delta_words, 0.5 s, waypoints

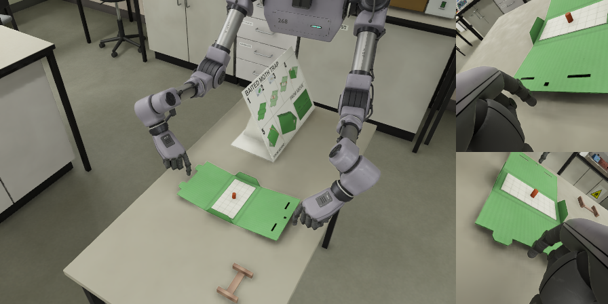R -165 894 925, 0 100 0, 68 0 -74, 54, tips 16 -1 125, 25 93 126, 5 43 75, -11 40 66, -27 37 60. L 252 890 689, 0 100 1, 98 0 21, 54, tips 15 0 124, 25 -93 126, 5 -43 74, -11 -40 66, -27 -37 60. Base. Camera 921, 1 67 75, 100 -1 0

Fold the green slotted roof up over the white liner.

R left 1 down 6 near 1 tipaway 0 close 1t500500500i500499500m500500500r500500501l500500500 L down 6 away 3 ccw 1t500500500i500500500m500500500r500500500l500499500 B500500500
